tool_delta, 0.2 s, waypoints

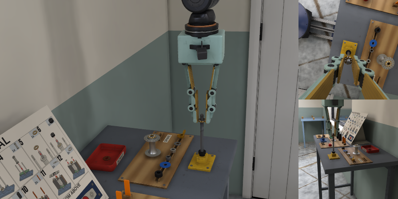R 129 444 969, 0 100 0, -97 0 26, 22. Camera 612, -2 37 93, 100 6 0

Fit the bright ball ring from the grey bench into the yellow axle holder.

R500500533500500500494
